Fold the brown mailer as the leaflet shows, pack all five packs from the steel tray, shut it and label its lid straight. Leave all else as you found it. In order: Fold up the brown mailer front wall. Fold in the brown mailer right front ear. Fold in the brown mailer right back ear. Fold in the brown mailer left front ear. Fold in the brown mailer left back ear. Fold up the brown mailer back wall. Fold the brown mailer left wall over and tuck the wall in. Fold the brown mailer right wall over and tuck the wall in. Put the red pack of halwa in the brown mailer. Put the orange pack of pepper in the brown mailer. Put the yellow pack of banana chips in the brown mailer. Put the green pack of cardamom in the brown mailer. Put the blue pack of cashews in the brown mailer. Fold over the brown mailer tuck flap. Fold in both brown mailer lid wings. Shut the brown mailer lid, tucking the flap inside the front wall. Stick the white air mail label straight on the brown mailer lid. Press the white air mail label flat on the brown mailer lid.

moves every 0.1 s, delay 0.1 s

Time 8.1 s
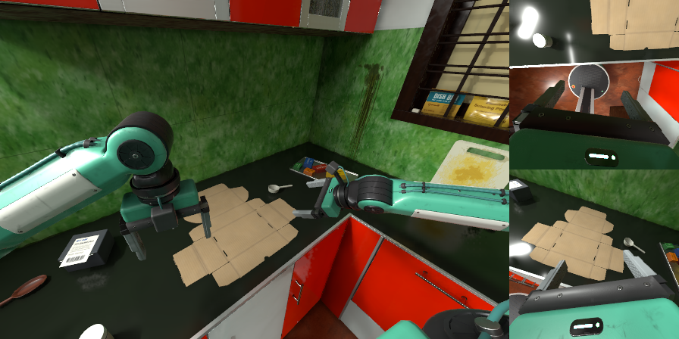C532 R515603375432556548536470588110e637553313 L450581305500600500584500554110e374566268 E467532

E365504
E386504
E417502
E452501
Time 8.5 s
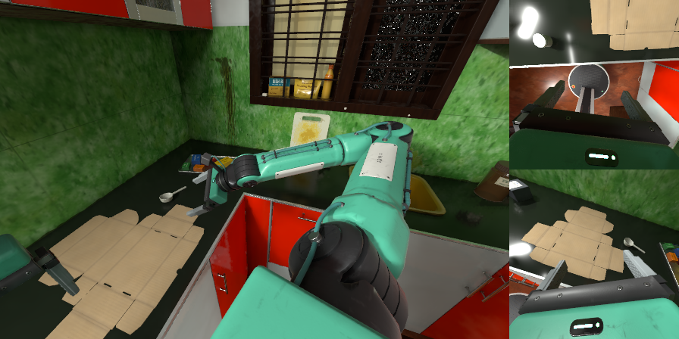C533 R439603363418556507487469594110e575553371 L418581269500600500545500589110e371566199 E436533

hold
hold
hold
hold
